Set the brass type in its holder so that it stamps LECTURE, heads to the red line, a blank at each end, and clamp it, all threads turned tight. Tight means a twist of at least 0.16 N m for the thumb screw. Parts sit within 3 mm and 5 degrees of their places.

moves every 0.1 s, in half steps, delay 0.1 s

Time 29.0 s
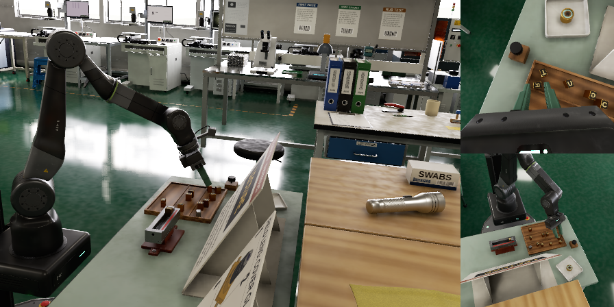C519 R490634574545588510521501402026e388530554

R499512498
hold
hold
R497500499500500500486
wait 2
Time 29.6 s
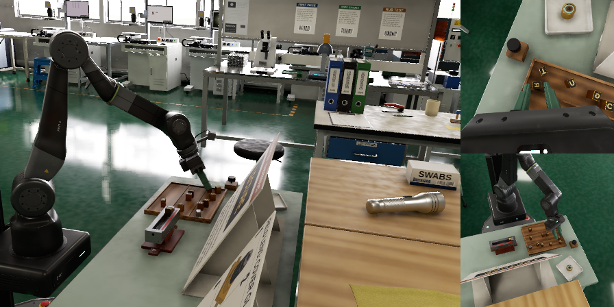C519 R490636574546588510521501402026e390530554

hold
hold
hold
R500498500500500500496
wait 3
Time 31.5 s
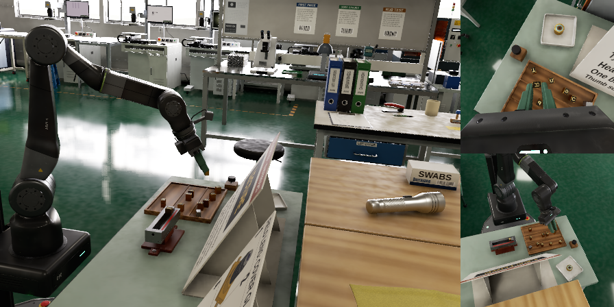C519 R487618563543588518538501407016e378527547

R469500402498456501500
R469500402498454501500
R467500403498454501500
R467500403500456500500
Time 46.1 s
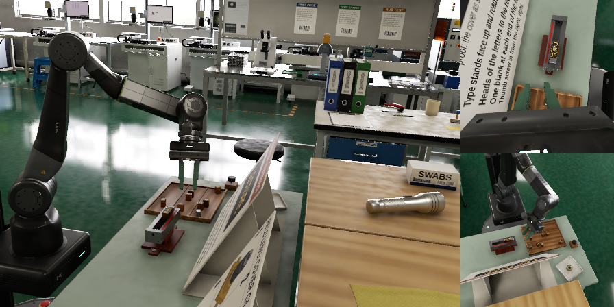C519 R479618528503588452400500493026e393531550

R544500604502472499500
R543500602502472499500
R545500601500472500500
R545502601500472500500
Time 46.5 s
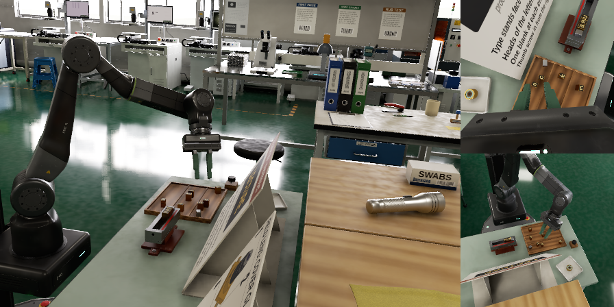C519 R489619550513588454404500472026e398533558

R543512598500472500500
R531536575502478499500
R519556547502486499500
R507552519
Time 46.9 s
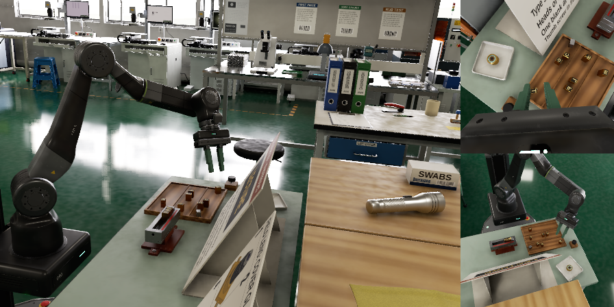C519 R498622570521588457411499455026e405537567

R500536504
R498518497
hold
hold
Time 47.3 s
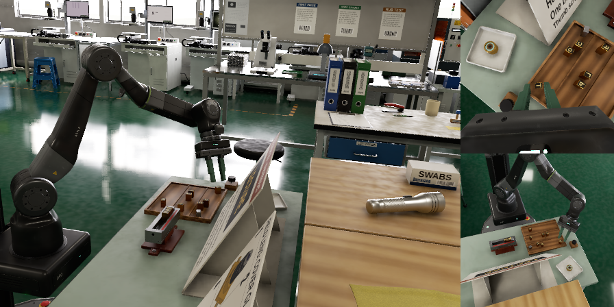C519 R499631573522588458412500452026e408540569

hold
hold
hold
R496496498
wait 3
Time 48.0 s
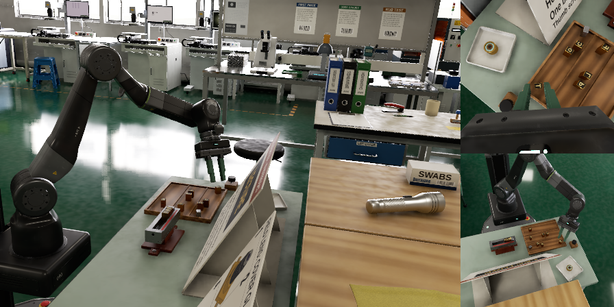C519 R499631573522588458412500452026e408539569

R497512499500498500500
R495524499
R495526499
R497520499
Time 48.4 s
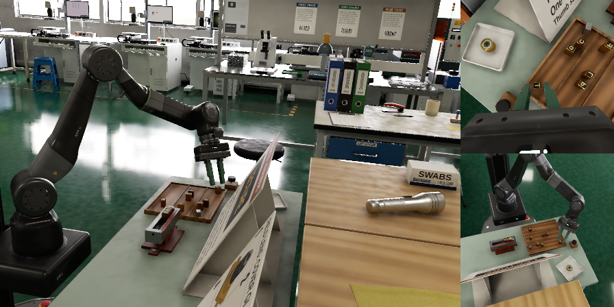C519 R498634573523588458412500452026e408540569

R497512499
hold
hold
R499498498502500499486
hold
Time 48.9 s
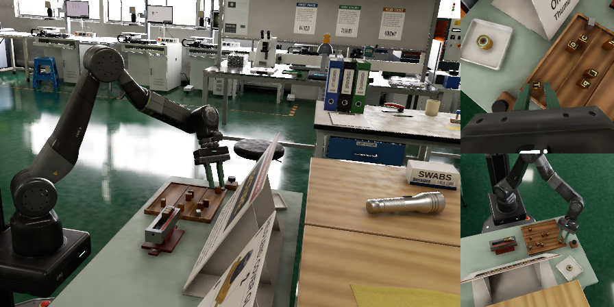C519 R498636573523588458412500452026e409540570

hold
hold
hold
hold
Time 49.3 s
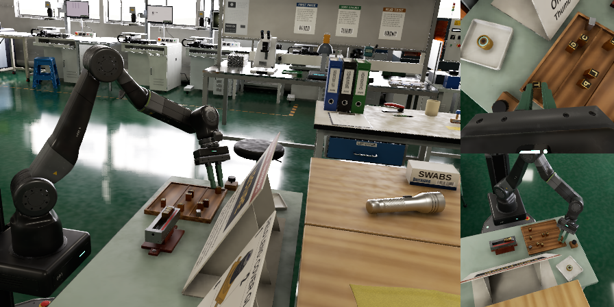C519 R498636573523588459412500452016e409540570

hold
R497498499500500500496
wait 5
R499484498
R498466497500498500500
R496438493500496500500
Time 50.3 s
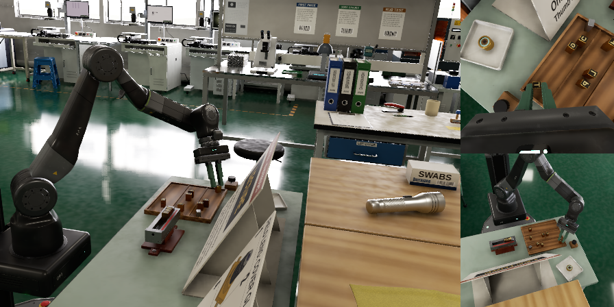C519 R498634573523588459413500451016e409540570

R493418485500488500500
R487424459500466500500
R477446430500440500500
R470470411499424498500
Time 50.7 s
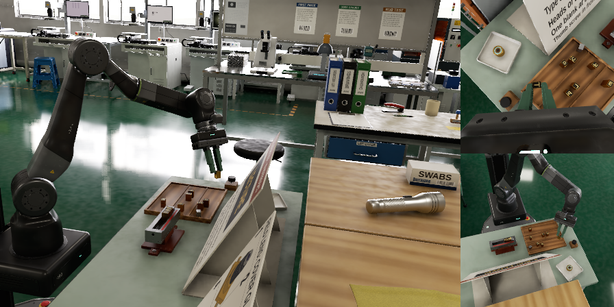C519 R496620567530588464423500436016e400535564

R467488406499420498500
R466498413500424500500
R469498421500428500500
R470498427499432498500
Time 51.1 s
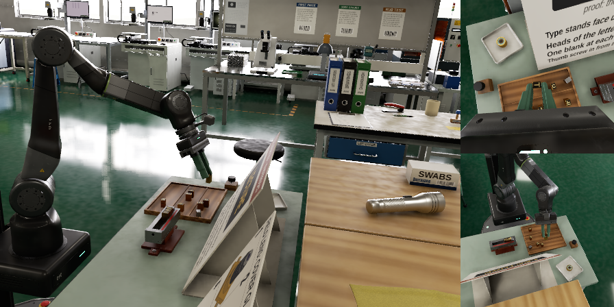C519 R490618548545588486470501405016e382528549

R471500429498436501500
R470500431498438501500
R471500433498438501500
R469498432497434499500
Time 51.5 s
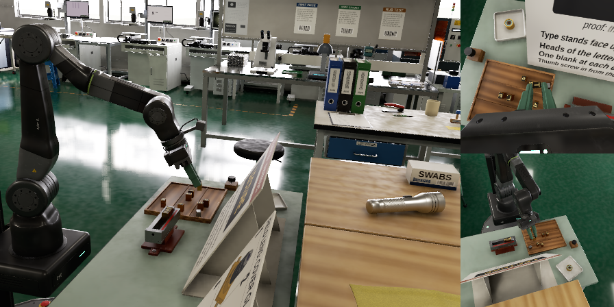C519 R483618533547588508516501401016e374526543

R467498429498432501500
R463498424500428500500
R460500414500422500500
R456500407498416501500
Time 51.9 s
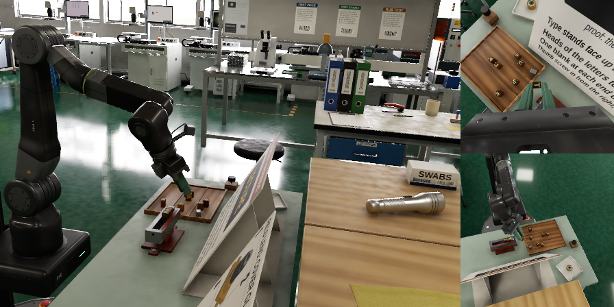C519 R476618517537588530562500422016e377527539

R455500406498416501500
R457502414500422500500
R466502436500442500500
R478500460498464501500
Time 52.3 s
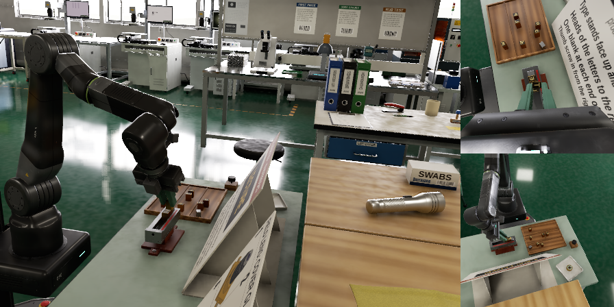C519 R467618498516587546595500468016e389530528

R487500482498482501500
R495500496498494501500
hold
hold
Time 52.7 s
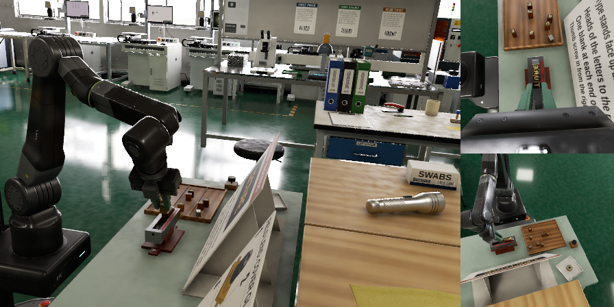C519 R465618494510588547598500479016e393532524

hold
hold
R499500503
R499500505
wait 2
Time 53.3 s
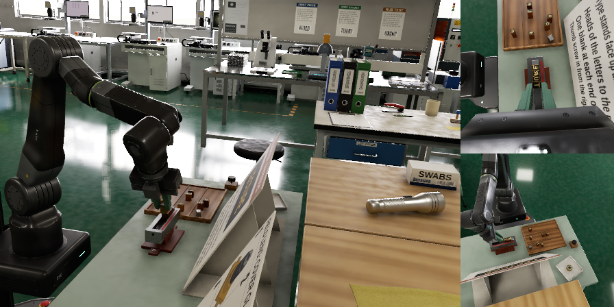C519 R465618495510588546598500479016e393532524

hold
R498508501
R497518499
R497522499
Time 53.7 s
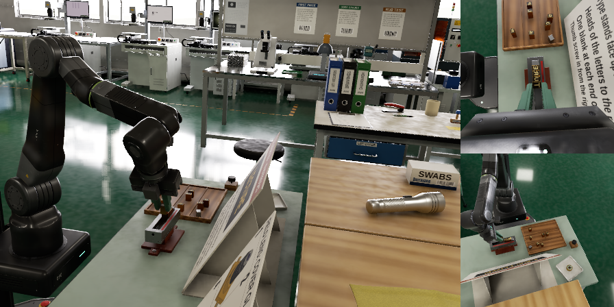C519 R465619495510588546598500479016e393532524

R497520502
R499516503
R499512503
R498510501
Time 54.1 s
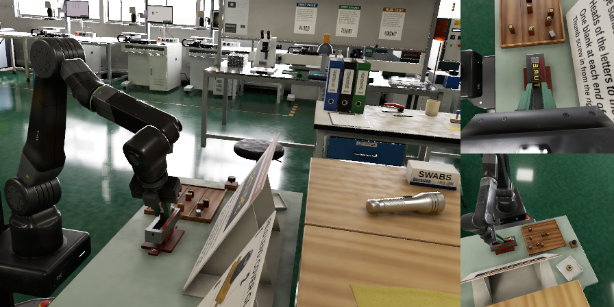C519 R465623495510588547598500479016e395533523

R499510503
R500506504
R500502507500500500510
hold
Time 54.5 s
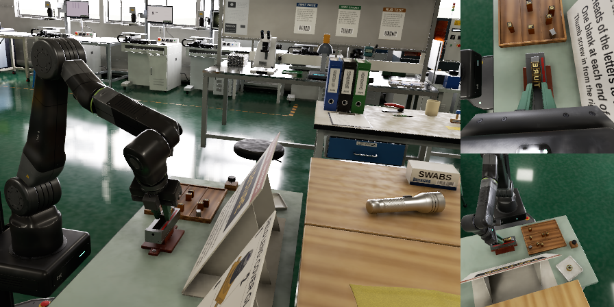C519 R465625496510588546598500479016e395533523

hold
R499500503
hold
hold
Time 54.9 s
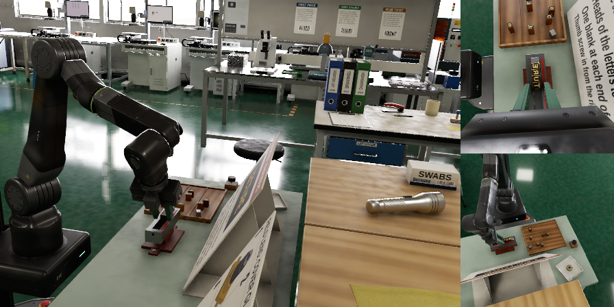C519 R465625496510588547598500479026e395533523

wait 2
R498490501
R500480504
R506468517496500500500
R514464536489498502500
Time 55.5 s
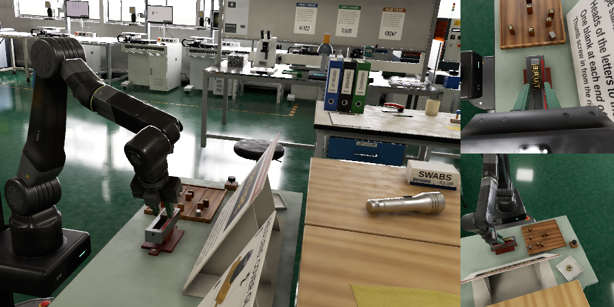C519 R465623496510588546598500479026e395533524

R526474562480496502500
R537492581474496504500
R541500592473496505500
R541502592473496505500
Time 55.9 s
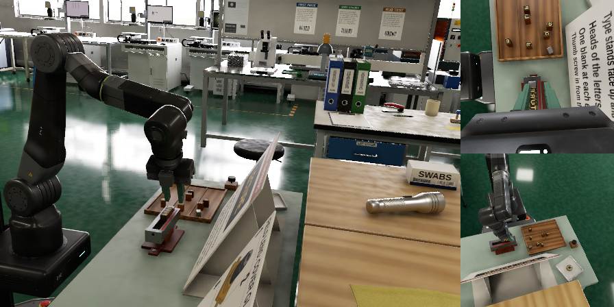C519 R472619510506594533598500482026e392530532

R541500592472496503500
R541500592472496503500
R540506590474494504500
R539514584476496503500
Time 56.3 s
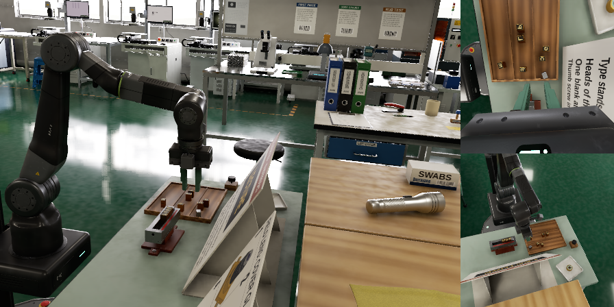C519 R481619530502599512599500485026e394530541

R528538562480498502500
R516556537489498502500
R506552513
R499534503
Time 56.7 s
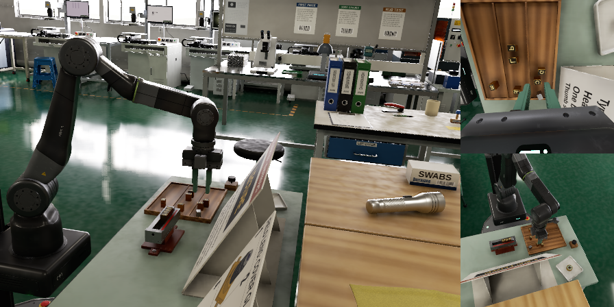C519 R487628541500600500599500487026e401533547

R497516499
R497504499
hold
hold
hold
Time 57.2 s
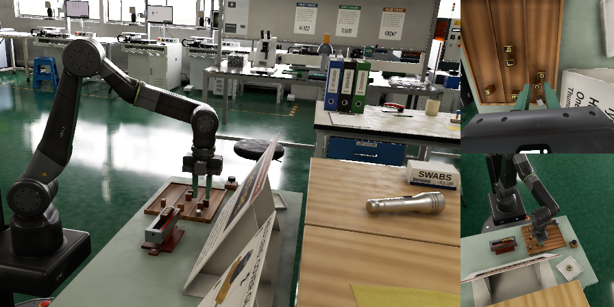C519 R487631541500600501599500487026e403534548

hold
R499498498
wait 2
R497498499
hold
R497500499
R497510499
R496522498497500499500
R496526498
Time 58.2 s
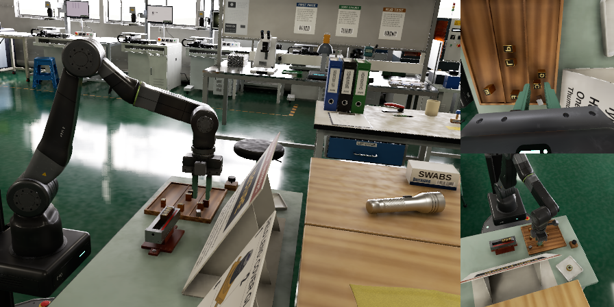C519 R487632541500600501599500487026e403534547

R496522500
R498514501
hold
hold
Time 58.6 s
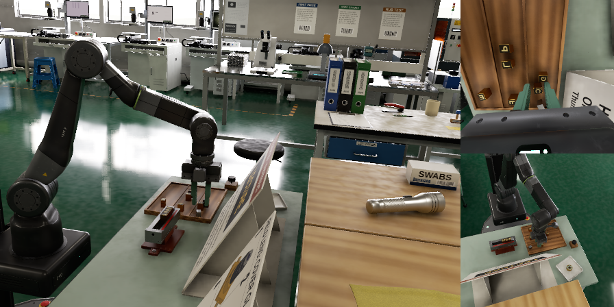C519 R486637541500600499599500487026e405535548

R497496499500500500486
hold
hold
hold
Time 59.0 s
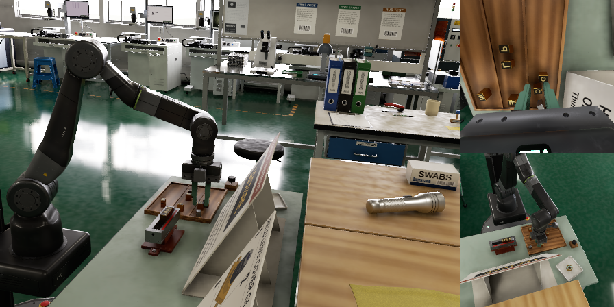C519 R486637541500600499599500487016e405535548

hold
R499500498502500499496
hold
R499500498500500500500
R498500501
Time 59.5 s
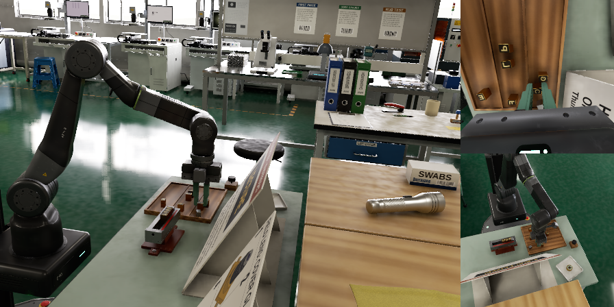C519 R486637541500600500599500487016e405535548

hold
hold
hold
R497486499
R497468499
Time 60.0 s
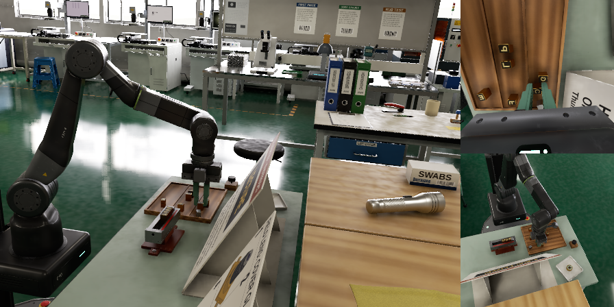C519 R486637541500600500599500487016e405535548

R498438497500506500500
R495422491500516500500
R488426477500540500500
R481448465500566500500
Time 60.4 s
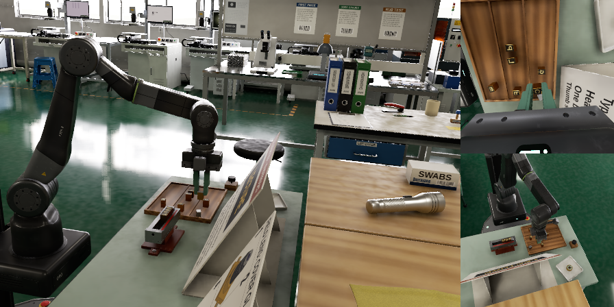C519 R486626540500600500598500482016e400533547

R479470457500580500500
R479488454500582500500
R479496454500582500500
R478500455500584500500
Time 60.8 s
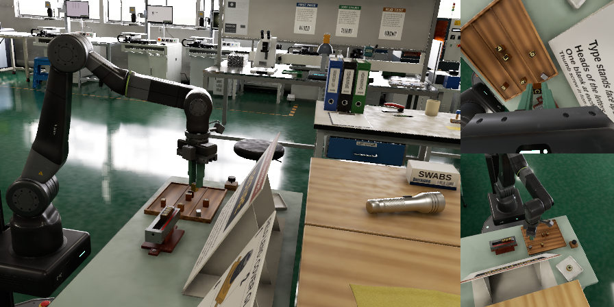C519 R482618532500600500575500434016e395531544

R478498455500584500500
R479498457500584500500
R479498457500584500500
R478500455500584500500
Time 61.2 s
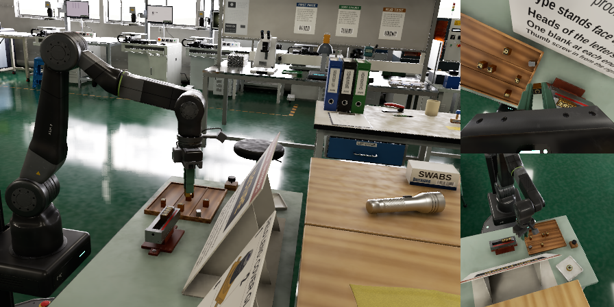C519 R478618522500600500522500402016e392530542

R479498454500582500500
R479498454500582500500
R478498455498584501500
R479500457498584501500
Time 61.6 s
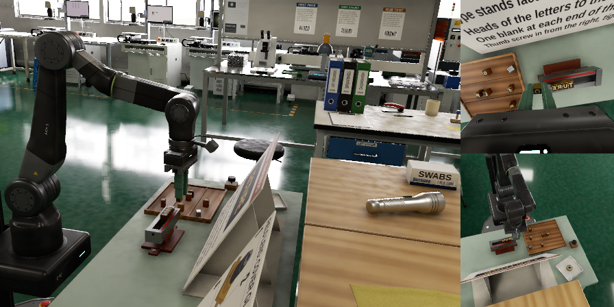C519 R474618512500600500462500408016e390529539

R479498457500584500500
R479498454500584500500
R478498455500582500500
R479500457500582500500
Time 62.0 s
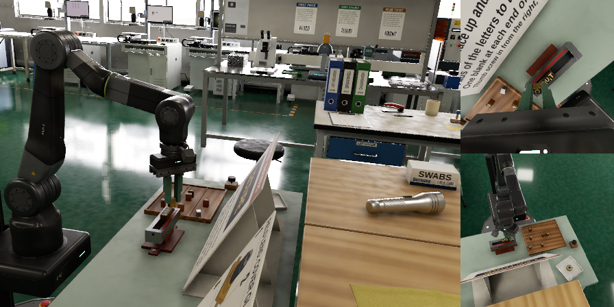C519 R469618503500600500415500448016e389529537

R480498459499580498500
R481498460499574498500
R487498471500556500500
R491500482500536500500
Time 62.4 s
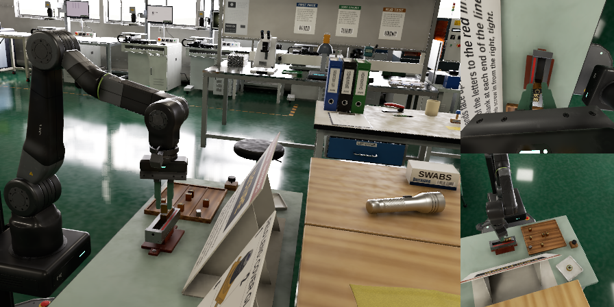C519 R465618494501600500400501504016e388529535

R495500491498518501500
hold
R498498501500500500500
hold
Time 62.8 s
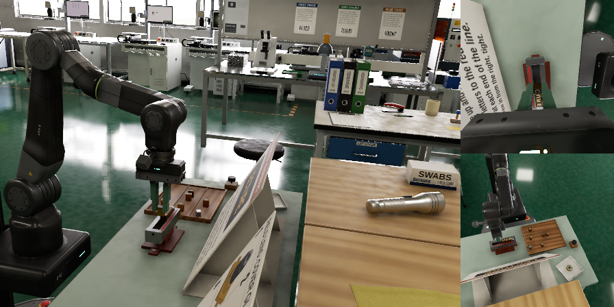C519 R464619491500600499402500521016e388529534

R500500500
R501510502
R499520503502500499500
R499522503
R498518501
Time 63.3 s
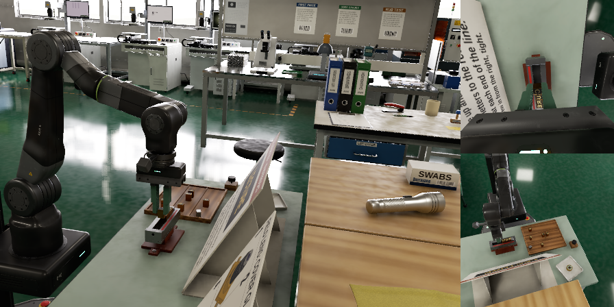C519 R464621491500600500402500521016e389529534

R498516501
R498514501
R499512503
R499510503
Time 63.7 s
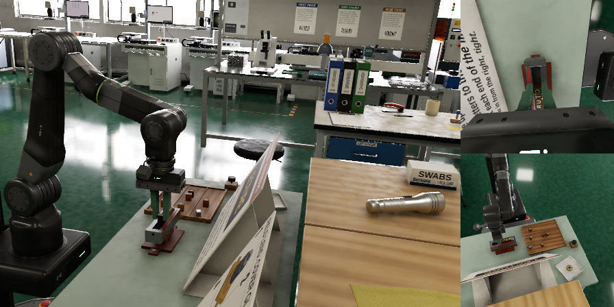C519 R464625491500600500402500521016e390530533

R500506504
R500502504500500500510
R500502504
hold
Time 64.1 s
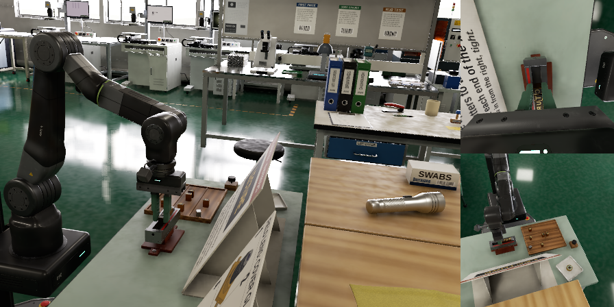C519 R464626492500600500402500521016e390530533

hold
R498498501
hold
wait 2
R498490501
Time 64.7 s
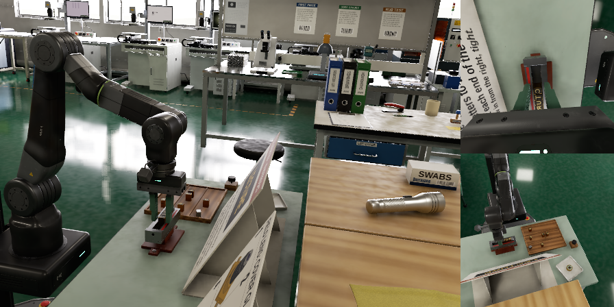C519 R464626492500600500402500521026e390530533

R498478504500498500500
R498466515496484500500
R495464531492466498500
R493474554486446497500
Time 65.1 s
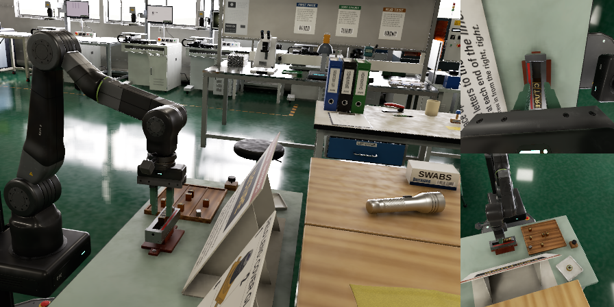C519 R464621494500600498401501513026e388529535

R489490567481430495500
R492498575480422494500
R492498575480422494500
R493498577483422491500
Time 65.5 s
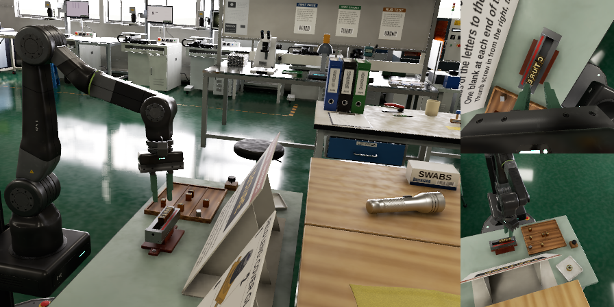C519 R463619509508599487408502462026e378527541

R494498579486422488500
R495498580488422484500
R496498582490422483500
R496502582491420482500
